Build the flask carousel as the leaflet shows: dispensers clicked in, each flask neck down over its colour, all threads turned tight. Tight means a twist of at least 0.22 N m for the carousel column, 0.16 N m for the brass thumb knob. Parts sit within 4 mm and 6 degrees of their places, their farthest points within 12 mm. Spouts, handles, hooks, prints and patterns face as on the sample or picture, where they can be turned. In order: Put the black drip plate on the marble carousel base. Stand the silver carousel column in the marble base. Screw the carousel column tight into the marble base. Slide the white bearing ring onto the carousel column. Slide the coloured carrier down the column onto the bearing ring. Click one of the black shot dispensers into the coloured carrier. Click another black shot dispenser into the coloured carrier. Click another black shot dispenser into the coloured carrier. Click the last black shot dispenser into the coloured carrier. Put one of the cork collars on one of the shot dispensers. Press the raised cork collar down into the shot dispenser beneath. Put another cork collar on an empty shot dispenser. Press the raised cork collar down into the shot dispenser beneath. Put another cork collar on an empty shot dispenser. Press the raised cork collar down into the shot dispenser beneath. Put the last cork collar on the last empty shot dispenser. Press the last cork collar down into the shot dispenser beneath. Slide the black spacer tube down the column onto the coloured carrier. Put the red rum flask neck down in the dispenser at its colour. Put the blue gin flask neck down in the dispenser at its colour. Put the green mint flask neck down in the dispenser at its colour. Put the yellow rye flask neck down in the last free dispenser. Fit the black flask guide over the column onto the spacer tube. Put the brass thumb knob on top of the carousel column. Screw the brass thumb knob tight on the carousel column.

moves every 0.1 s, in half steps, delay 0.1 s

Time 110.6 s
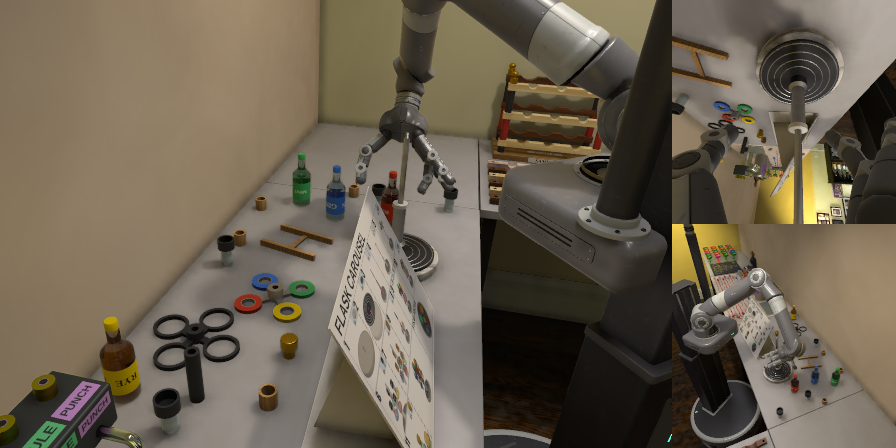C528 R532619533484579440597503478112t500427676i530625657m500563678r470625657e544510494

R392526542t500508500m500488500e479566524
R387534522504502502500t500509500m500488500e474566506
R385538495509502499500t500509500m500488500
R390538467514504497500t500510500m500488500
R401538441519504495500t500510500m500490500
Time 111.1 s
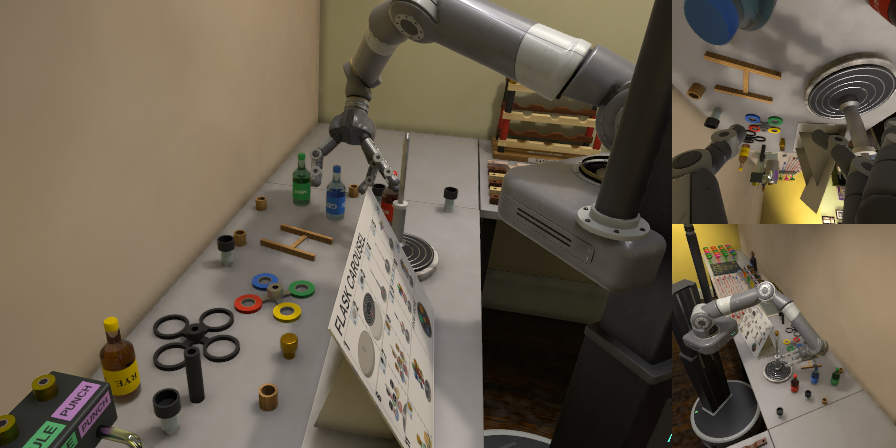C528 R502628539485581443597502478083t500439676i530625657m500545678r470625657e536526493

R414536421522504494500t500510500m500495500
R427534405523504492500t500509500m500497500e456506376
R438532394523504492500t500511500m500498500e464504362
R454528388523504492500t500512500e476500360
R464526383521504491500t500501500m500498500e487504360
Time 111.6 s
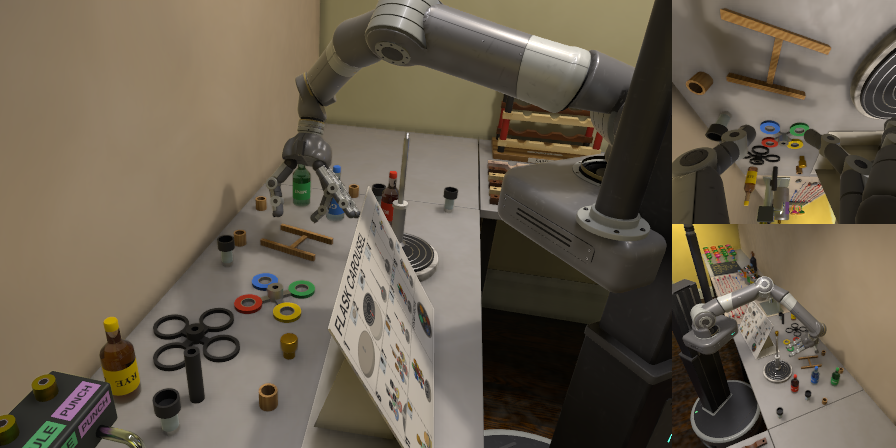C528 R482637518490590458597499475063t500451676i530625657m500537678r470625657e527528468

R471524382520504493500t500506499i500496503m500488498r500498501
R480522388520502493500t500505499i500499500m500500499r500500499
R488518400513502495500t500510498i500498502m500491498r500499501
R494516420505500498500t500503500i500503498m500506501r500503497
R497514449503500499500r500505496
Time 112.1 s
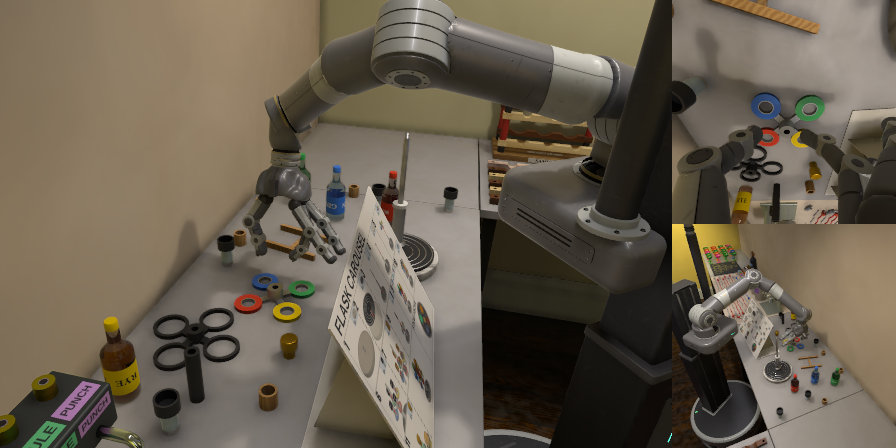C528 R475643487495597475596498472048t500460675i530623658m500532677r470620661e527529432

R498510473r500505496
R498504488
Rr500502498
hold
hold
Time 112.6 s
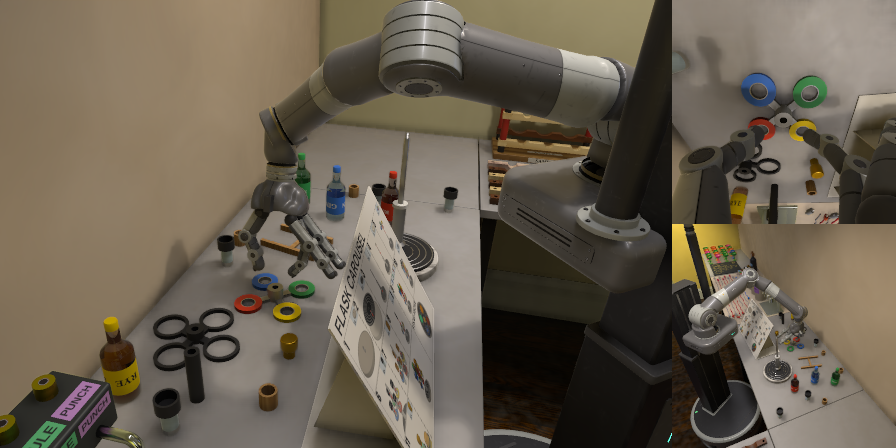C528 R474646479495597476596498471052t500461676i530625657m500536678r470624657e528530426

R501512498
R500524496
R500536496e494526498
R500542496500498500500e492536499
R500538496
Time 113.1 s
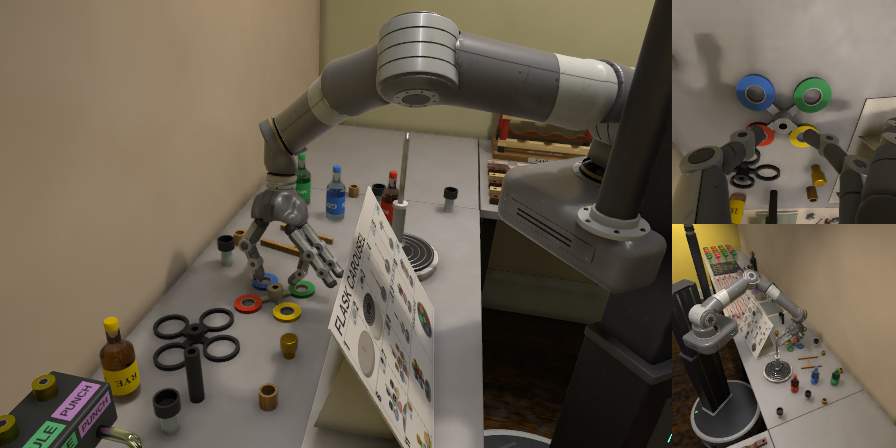C528 R474652478496597476596497472052t500461676i530625657m500536678r470624657e527533426

R500528496
R501514498
hold
hold
hold
Rt500508500m500492500
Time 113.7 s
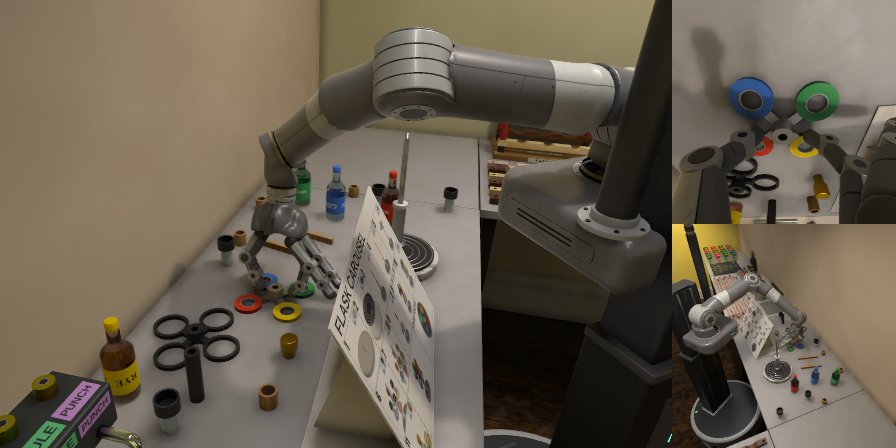C528 R474657478496597476596497472052t500461676i530625657m500536678r470624657e526538426

Rt500512500m500488500
Rt500512500m500488500
Rt500512500m500488500
Rm500488500
Rt500504498i500499501m500493497r500499501
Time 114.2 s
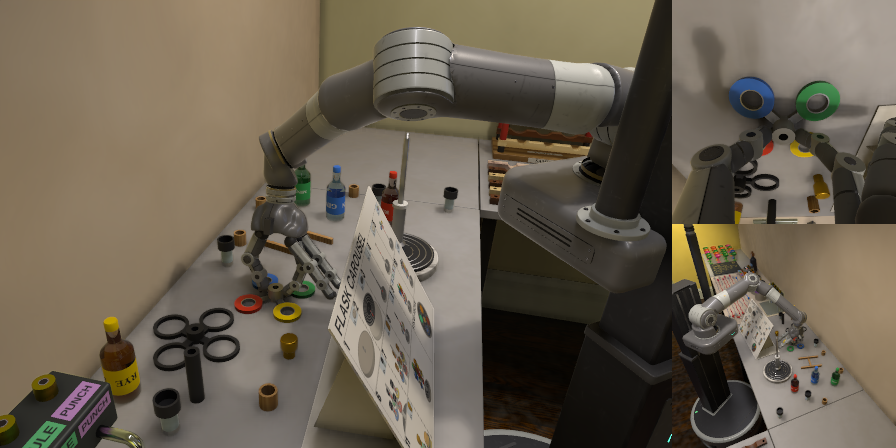C528 R474657478496597476596497472027t500473677i530625657m500524679r470624657e526538426

Rt500511495i500495504m500481491r500494505
Rt500519491i500491507m500470485r500493506
R500496500t500520492i500492506r500492506
R500484500t500521492i500492506m500469486r500492506
R500470500i500492506r500492506
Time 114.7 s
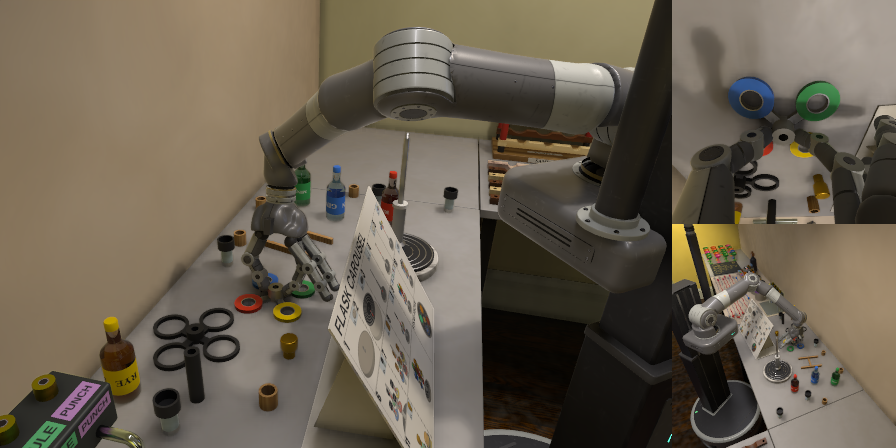C528 R474656478496597476596497472025t500474675i530616664m500523678r470616664e526538426

R500452504i500492505r500492505
R500432511500498500500i500492505r500492505
R502412522500492500500i500492505r500492505
R503396534500488500500i500492505r500492505e513440521
R509388545500484500500i500492504r500492504e515438526
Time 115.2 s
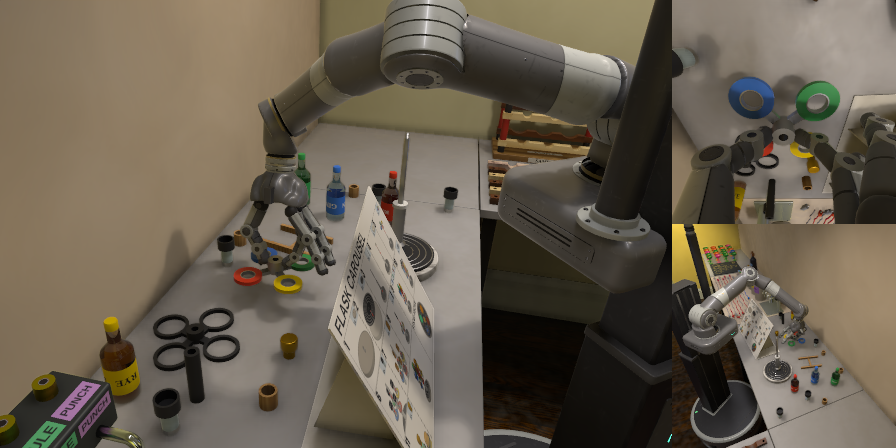C528 R474636482496597476597498477025t500474675i530603673m500522678r470603673e530524428

R517386548500482500500
R524388551501480498500i500496502
R532392552501480498500i500496501r500496501
R541394552500480500500
R552398552498480499500
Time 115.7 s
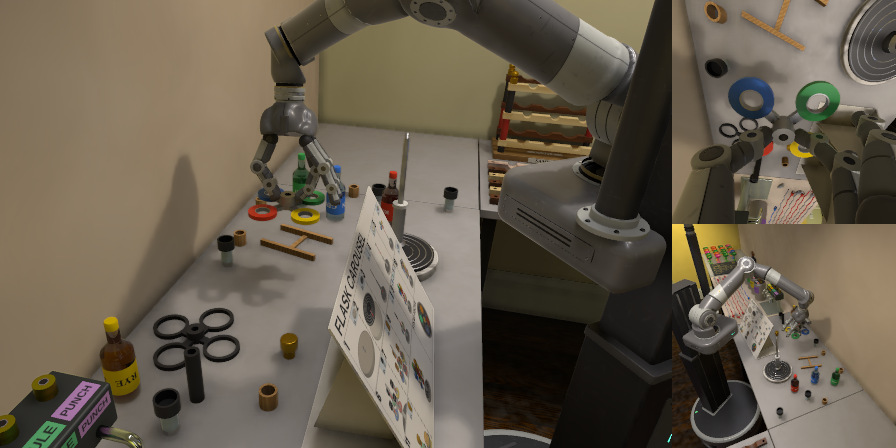C528 R482605496500597477600499496025t500474675i530594676m500522678r470595676e537504437

R564404550499480497500
R571410549501480498500e540440528
R578418546498478499500e545442523
R588424543498480499500
R598434541499480497500
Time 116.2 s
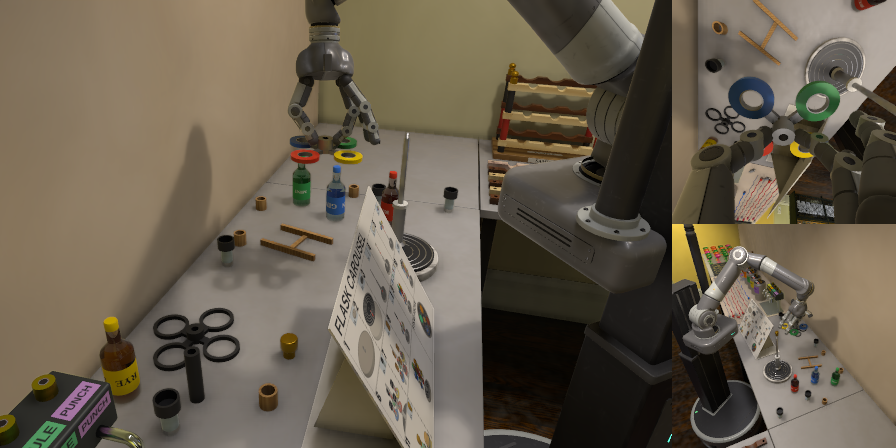C528 R503581509505597477599499515025t500474675i530594676m500522678r470594676e550486444

R604442537499480497500
R609452530499482497500
R611464525499484497500
R603476519499490497500
R585490514
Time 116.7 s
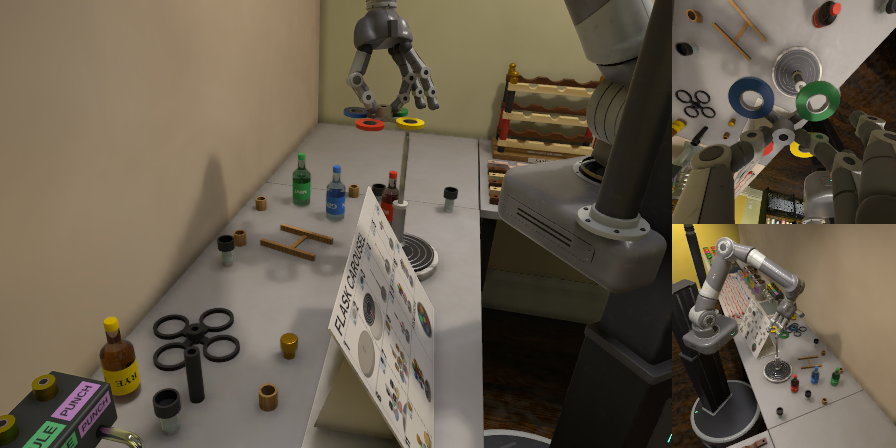C528 R529570516508597477596498529025t500474675i530594676m500522678r470594676e564474448

R555508508
R529522503501498498500
R511528500e484510498
R502526501
R500514500
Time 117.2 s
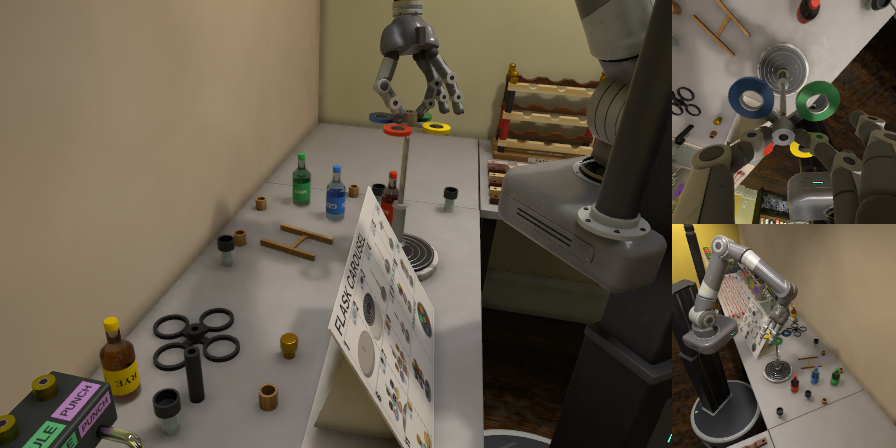C528 R540575518509597477595498530025t500474675i530594676m500522678r470594676e569471449

hold
hold
R500500500
hold
R500506500
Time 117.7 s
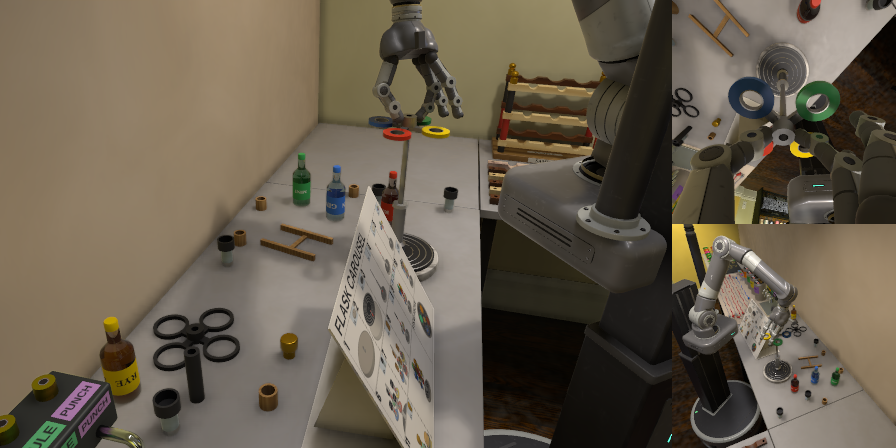C528 R540576518510597478595497530025t500474675i530594676m500522678r470594676e568472449

R501510498
R499514497501500498500
R500516500
R500518500
R502520501
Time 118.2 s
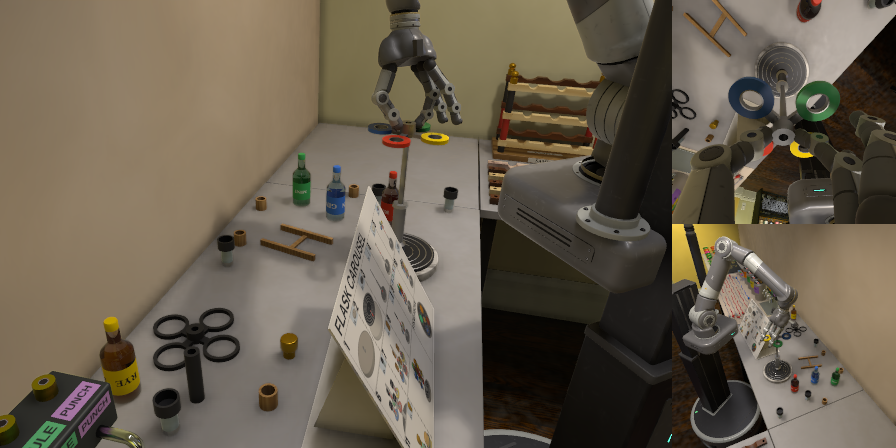C528 R540580518511597478595496530025t500474675i530594676m500522678r470594676e566473449

R502532501
R500542500
R497546501496500500500
R499544502492500499500
R501542503486502496500
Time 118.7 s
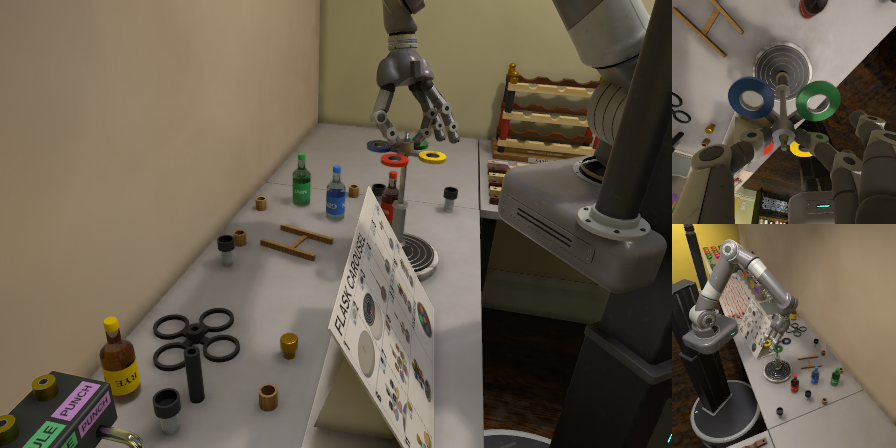C528 R540592518511596474595497530025t500474675i530594676m500523678r470594676e558478453

R499540502481502494500
R498546504473502491500
R498552506467500491500
R498550504467500491500
R499546502473502493500
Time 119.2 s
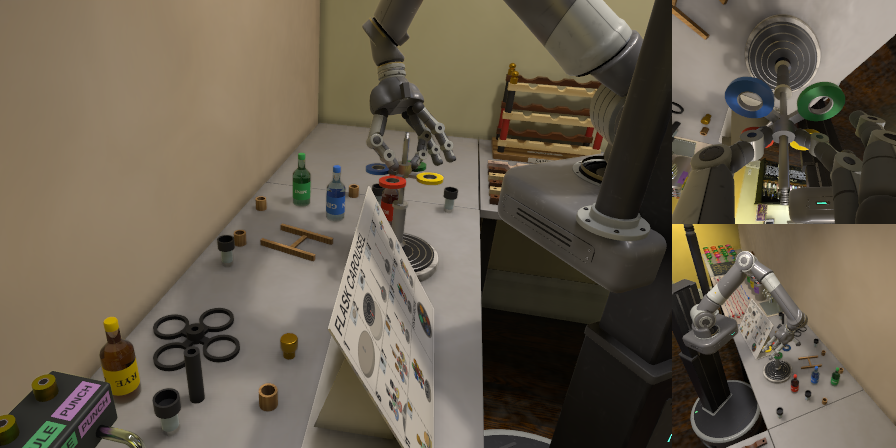C528 R540604518518587453595497530025t500474675i530594676m500523678r470594676e548489467

R499544502481502494500
R499542502488502497500
R500538500494500500500
R500532500
R500526500
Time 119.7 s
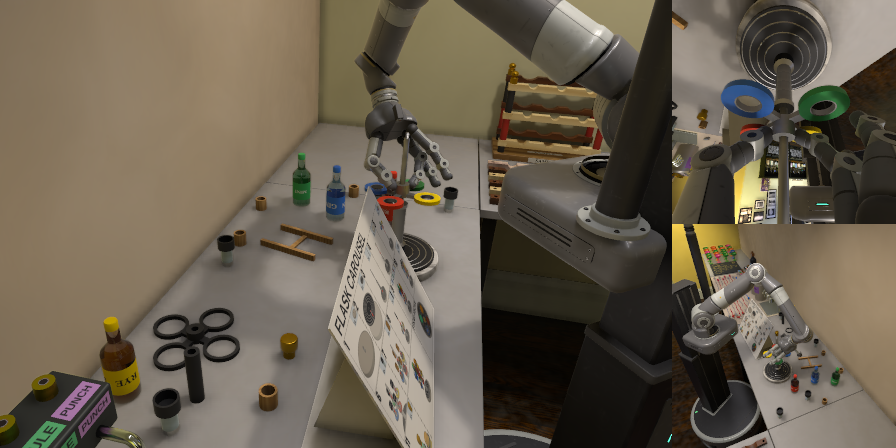C528 R540616519521578442595497530025t500474675i530594676m500523678r470594676e542503481

R500518500
R500510500
hold
hold
Rt500515495m500476490
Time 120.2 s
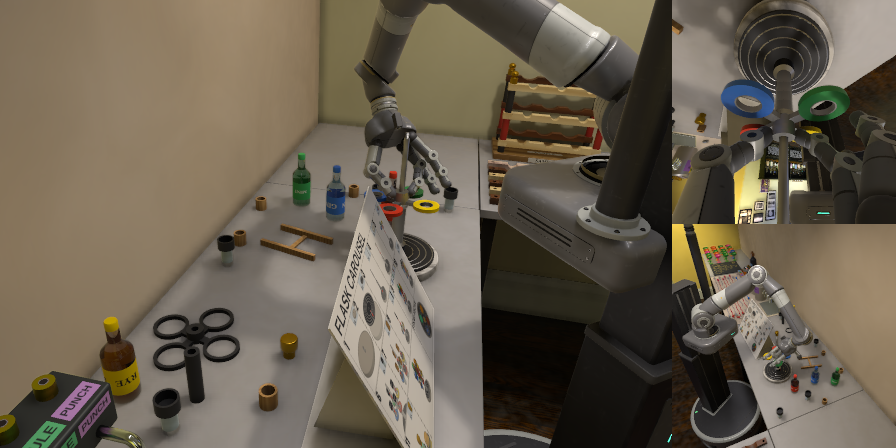C528 R540619519521579442595497530025t500474675i530594676m500523678r470594676e541505482

Rt500505499m500491498
Rt500499500m500501500
R500498500t500498500m500502500
R498490506t500497500m500502500
R496480516t500496500m500503500
